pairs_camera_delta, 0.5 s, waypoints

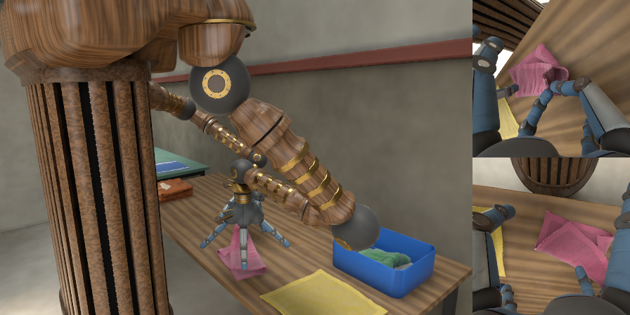R 30 321 1098, 4 98 22, 4 -22 98, 169, tips 0 -95 179, 146 0 158, 0 93 179, -146 0 157. L 26 275 1300, -24 94 -24, -64 4 77, 0, tips 0 11 175, 116 0 177, 0 -8 173, -129 0 171. Base. Camera 649, -4 -98 -22

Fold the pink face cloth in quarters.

R: position x=+2 y=+4 z=+6 rotation rx=-0.1 ry=+1.0 rz=+0.4 grip=-16 thumb thumb_x=+0 thumb_y=+9 thumb_z=+0 index index_x=+0 index_y=+0 index_z=+0 middle middle_x=+0 middle_y=-9 middle_z=+0 ring ring_x=+1 ring_y=+0 ring_z=+0 | L: position x=+0 y=+0 z=+0 rotation rx=+0.0 ry=+0.0 rz=+0.0 grip=-1 thumb thumb_x=+0 thumb_y=-12 thumb_z=-8 index index_x=+0 index_y=+0 index_z=+0 middle middle_x=+0 middle_y=+15 middle_z=-11 ring ring_x=-1 ring_y=+0 ring_z=-1 | base forward=+0 left=+0 turn_left=+0.0
